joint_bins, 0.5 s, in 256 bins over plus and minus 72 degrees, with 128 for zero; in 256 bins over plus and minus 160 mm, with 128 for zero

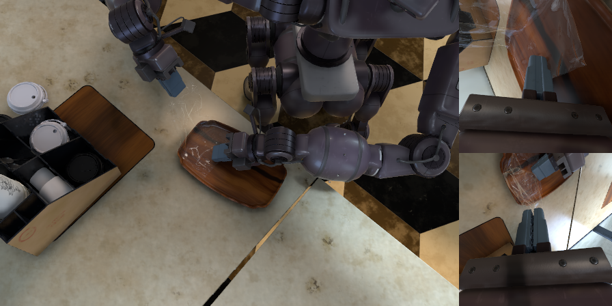R joints -25 52 83 132 -60 81 -134, 405 -494 948, 40 45 -80, 53 60 60, 2. L joints 109 3 -73 83 63 -41 89, 500 -398 783, -15 -80 -58, 10 57 -82, 0. Torso joints 50. Camera 901 -450 1760, -38 8 -92, 6 100 6

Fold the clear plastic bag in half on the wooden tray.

135 101 115 114 124 134 98 0 128 128 128 128 128 128 128 0 129
